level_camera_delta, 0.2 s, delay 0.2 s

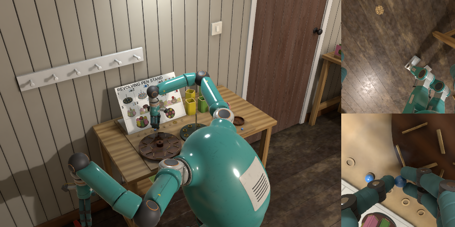R -122 1135 1603, 5 100 -1, -31 1 -95, 7, tips 0 -12 145, 12 11 146, -12 13 146. L -350 989 852, 0 100 0, -3 0 100, 126, tips 0 75 145, 12 -74 147, -12 -74 147. Base. Camera 1998, -2 55 84, 100 3 0

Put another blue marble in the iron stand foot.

R610507477496487490493t500503499i500498499m500498499 L500500500 B500500500
